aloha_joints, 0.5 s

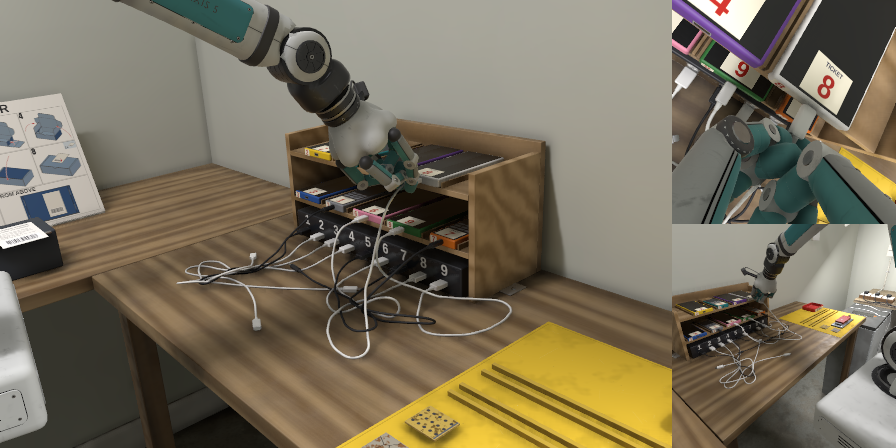R joints 2 13 107 -1 23 97, 698 -20 173, 59 -3 -81, -11 -99 -4, 4, tips 0 -5 142, -21 7 90, 5 10 147, 13 3 115, 8 -7 116. Torso joints 549. Base. Camera 165 -794 459, 45 83 -34, 86 -50 -7
[0.028, 0.235, 1.866, -0.026, 0.404, 1.685, 0.02, 0.000, -0.005, 0.142, -0.021, 0.007, 0.090, 0.005, 0.010, 0.147, 0.013, 0.003, 0.115, 0.008, -0.007, 0.116, 0.549, 0.000, 0.000, 0.000]

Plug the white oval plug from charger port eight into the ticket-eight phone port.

[0.039, 0.231, 1.867, 0.033, 0.418, 1.637, 0.00, 0.000, -0.002, 0.140, -0.020, 0.007, 0.093, 0.007, 0.007, 0.146, 0.012, -0.002, 0.111, 0.010, -0.003, 0.111, 0.549, 0.000, 0.000, 0.000]
